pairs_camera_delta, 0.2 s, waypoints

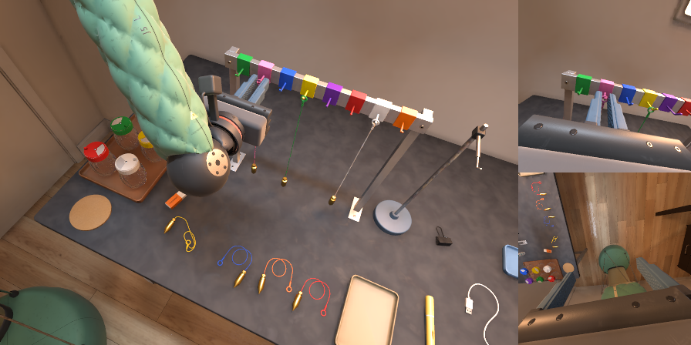R -306 152 56, -6 54 84, -29 79 -54, 110. L -1 -160 539, 40 -73 56, 91 36 -18, 12. Camera 714, 5 -54 -84

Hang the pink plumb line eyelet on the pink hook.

R: position x=+0 y=+0 z=+0 | L: position x=+0 y=+0 z=+0 grip=+14
